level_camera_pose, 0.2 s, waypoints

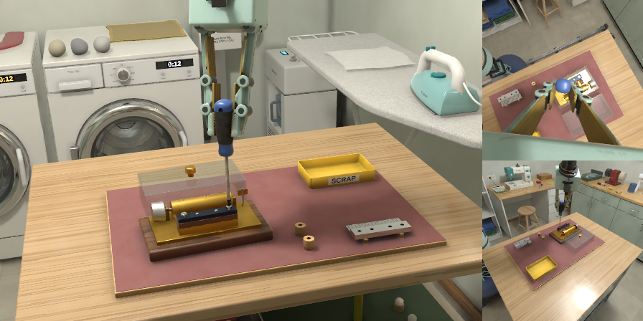R -40 413 1079, -6 95 -32, -94 5 34, 30. Camera 652, -1 41 91, 100 3 0
R490603520494595468406505534030

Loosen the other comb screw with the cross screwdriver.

R488604519516595472409504459001
